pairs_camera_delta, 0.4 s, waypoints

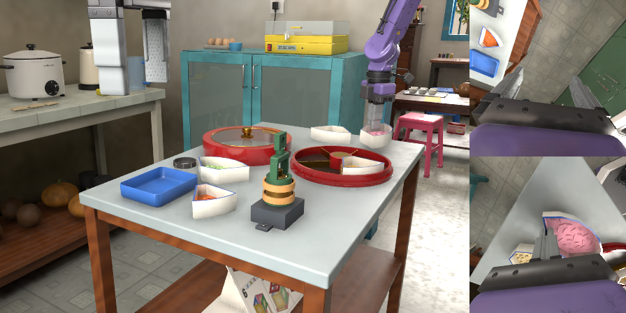R 403 -93 1193, 0 95 32, 32 30 -90, 2. L -109 -89 464, 0 95 31, -24 30 -92, 94. Base. Camera 339, 0 -95 -31

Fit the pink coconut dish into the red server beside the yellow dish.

R: position x=-79 y=+14 z=-125 rotation rx=-0.3 ry=-25.1 rz=-8.2 grip=-2 | L: position x=+0 y=+1 z=-1 rotation rx=+0.1 ry=+0.0 rz=+0.0 | base forward=+0 left=+0 turn_left=+0.0
